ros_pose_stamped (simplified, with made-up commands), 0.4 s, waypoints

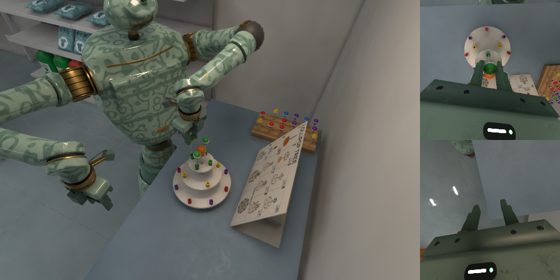R 428 -328 282, -1 2 -100, 84 54 0, 45. L 375 12 290, -8 2 -100, -26 97 3, 26. Base. Camera 856 -257 892, -54 39 -74, 58 81 1
right_pose: {position: {x: 0.4283, y: -0.3281, z: 0.2821}, orientation: {x: -0.478, y: -0.879, z: -0.005, w: 0.007}}
right_gripper: {position: 0.0455}
left_pose: {position: {x: 0.3753, y: 0.0117, z: 0.2903}, orientation: {x: 0.131, y: -0.991, z: -0.013, w: 0.036}}
left_gripper: {position: 0.0256}
base: {forward: 0.0000, left: 0.0000, turn_left: 0.000}

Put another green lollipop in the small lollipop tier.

right_pose: {position: {x: 0.4283, y: -0.3272, z: 0.2822}, orientation: {x: -0.478, y: -0.878, z: -0.006, w: 0.007}}
left_pose: {position: {x: 0.3773, y: 0.0120, z: 0.2814}, orientation: {x: 0.130, y: -0.991, z: -0.013, w: 0.036}}
left_gripper: {position: 0.0231}
base: {forward: 0.0001, left: 0.0001, turn_left: 0.000}
